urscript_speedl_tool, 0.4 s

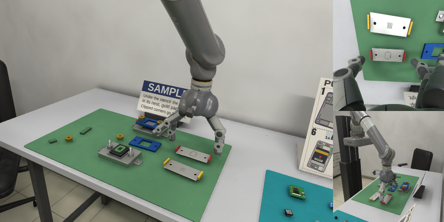R 110 376 619, 0 100 0, -90 0 43, 127, tips 0 -77 176, 30 125 157, 0 74 178, -30 125 157. Camera 1254, 2 41 91, 100 -6 0

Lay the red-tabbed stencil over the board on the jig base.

speedl(in_tool([0.000, -0.003, 0.057, 0.00, 0.00, 0.00]), a=5)
rq_move(41)
set_thumb([0.000, 0.000, 0.000])
set_index([0.000, 0.000, 0.000])
set_middle([0.000, 0.000, 0.000])
set_ring([0.000, 0.000, 0.000])
